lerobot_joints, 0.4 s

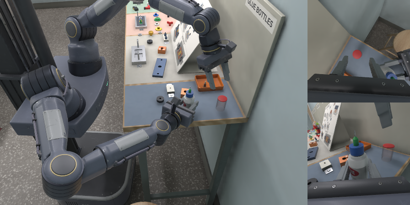R joints -119 -78 -116 103 3 17 73, 553 -100 42, 49 85 -17, 87 -50 0, 41. L joints -25 62 8 48 -26 60 -20, 653 -90 137, 31 -19 -93, -81 -56 -16, 56. Torso joints 485. Base. Camera 486 -771 681, -8 72 -69, 100 8 -3
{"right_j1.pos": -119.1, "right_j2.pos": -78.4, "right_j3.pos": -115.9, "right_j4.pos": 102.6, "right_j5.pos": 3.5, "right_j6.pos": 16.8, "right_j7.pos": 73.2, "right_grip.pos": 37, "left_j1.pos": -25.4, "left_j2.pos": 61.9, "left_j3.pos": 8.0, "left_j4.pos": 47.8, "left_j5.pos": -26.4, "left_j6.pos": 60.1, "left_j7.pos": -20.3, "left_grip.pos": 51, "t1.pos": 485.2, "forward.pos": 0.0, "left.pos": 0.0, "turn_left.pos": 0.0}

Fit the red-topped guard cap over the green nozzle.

{"right_j1.pos": -119.1, "right_j2.pos": -78.4, "right_j3.pos": -115.9, "right_j4.pos": 102.6, "right_j5.pos": 3.5, "right_j6.pos": 16.9, "right_j7.pos": 73.2, "right_grip.pos": 29, "left_j1.pos": -26.9, "left_j2.pos": 63.0, "left_j3.pos": 0.4, "left_j4.pos": 54.1, "left_j5.pos": -23.9, "left_j6.pos": 47.2, "left_j7.pos": 8.6, "left_grip.pos": 51, "t1.pos": 485.2, "forward.pos": 0.0, "left.pos": 0.0, "turn_left.pos": 0.0}
